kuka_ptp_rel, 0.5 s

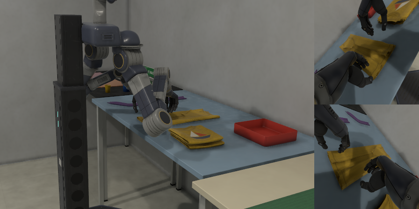R joints 71 40 -99 134 38 -81 20, 332 -82 83, -6 8 -100, 80 59 0, 36, tips 15 21 124, 21 72 125, 4 72 125, -13 72 121, -27 75 109. L joints -69 -27 33 140 9 -80 19, 277 73 51, -5 -8 -100, -89 46 1, 36, tips 15 -22 124, 21 -72 125, 4 -72 125, -12 -72 121, -27 -74 109. Torso joints 546. Base. Camera -499 -1603 564, 45 86 -25, 89 -46 2

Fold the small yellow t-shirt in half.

R: PTP_REL {A1 10.15, A2 -3.18, A3 -20.54, A4 3.99, A5 -17.84, A6 1.92, A7 12.98}
R: GRIP(36.1)
L: PTP_REL {A1 1.50, A2 -0.33, A3 -4.34, A4 -0.96, A5 -5.77, A6 1.72, A7 8.09}
L: GRIP(35.5)
